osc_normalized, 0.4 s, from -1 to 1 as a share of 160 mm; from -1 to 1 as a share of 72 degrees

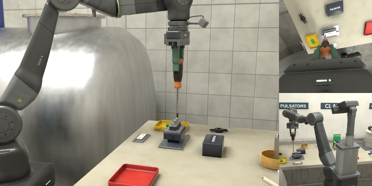R 589 212 254, 1 0 -100, -26 -97 0, 31. Camera 661 -903 367, -18 97 -18, 98 18 0

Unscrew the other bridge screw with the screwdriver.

[0.005, 0.006, 0.002, 0.000, 0.000, -0.682, 0.73]
